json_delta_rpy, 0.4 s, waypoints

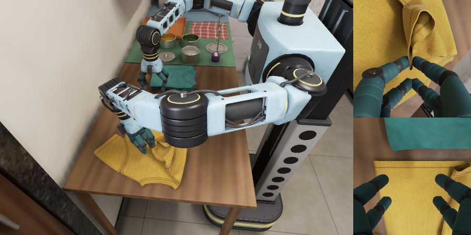R 486 -79 86, 0 0 -100, -100 0 0, 63, tips 19 -40 131, 19 40 131, -19 40 131, -19 -40 131. L 460 224 59, -39 23 -89, -69 57 45, 0, tips 18 6 132, 19 -8 133, -19 -5 132, -19 5 132. Base. Camera 301 645 658, 9 -68 -72, -99 -11 -2

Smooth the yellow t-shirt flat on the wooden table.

{"right": {"position": {"x": 0.0, "y": -0.1, "z": -0.1}, "thumb": {"thumb_x": 0.0, "thumb_y": -0.2, "thumb_z": 0.0}, "index": {"index_x": 0.0, "index_y": 0.3, "index_z": 0.0}, "middle": {"middle_x": 0.0, "middle_y": 0.3, "middle_z": 0.0}, "ring": {"ring_x": 0.0, "ring_y": -0.3, "ring_z": 0.0}}, "left": {"position": {"x": 5.5, "y": -0.3, "z": -15.6}, "rotation": {"roll": 6.7, "pitch": 3.7, "yaw": 5.3}, "thumb": {"thumb_x": 0.2, "thumb_y": -30.7, "thumb_z": -20.8}, "index": {"index_x": 0.0, "index_y": 43.2, "index_z": -34.5}, "middle": {"middle_x": 0.0, "middle_y": 38.7, "middle_z": -32.3}, "ring": {"ring_x": 0.0, "ring_y": -38.8, "ring_z": -32.3}}}
